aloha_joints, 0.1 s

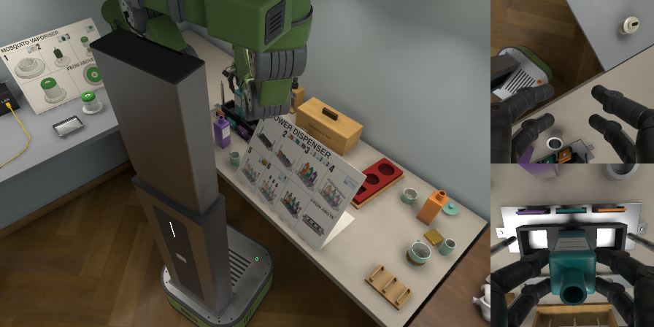R joints -44 17 17 77 124 143 93, 417 137 164, 0 1 -100, 25 97 1, 41, tips 18 -28 146, 18 29 146, -18 29 146, -18 -28 146. L joints 72 -46 83 79 111 158 -99, 175 484 243, 0 0 -100, 75 67 0, 39, tips 18 28 147, 18 -28 147, -18 -28 147, -18 27 147. Torso joints 835. Base. Camera -528 -538 1039, 54 38 -75, 57 -82 -1
[1.252, -0.799, 1.453, 1.377, 1.941, 2.757, -1.723, 0.31, 0.018, 0.028, 0.147, 0.018, -0.028, 0.147, -0.018, -0.028, 0.147, -0.018, 0.027, 0.147, -0.776, 0.301, 0.290, 1.346, 2.172, 2.496, 1.625, 0.32, 0.018, -0.028, 0.146, 0.018, 0.029, 0.146, -0.018, 0.029, 0.146, -0.018, -0.028, 0.146, 0.835, 0.000, 0.000, 0.000]

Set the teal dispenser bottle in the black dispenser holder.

[1.252, -0.799, 1.452, 1.378, 1.941, 2.756, -1.723, 0.32, 0.018, 0.028, 0.147, 0.018, -0.028, 0.147, -0.018, -0.028, 0.147, -0.018, 0.027, 0.147, -0.776, 0.303, 0.284, 1.345, 2.180, 2.485, 1.632, 0.21, 0.018, 0.004, 0.132, 0.018, -0.017, 0.122, -0.018, -0.015, 0.123, -0.018, 0.015, 0.125, 0.835, 0.000, 0.000, 0.000]
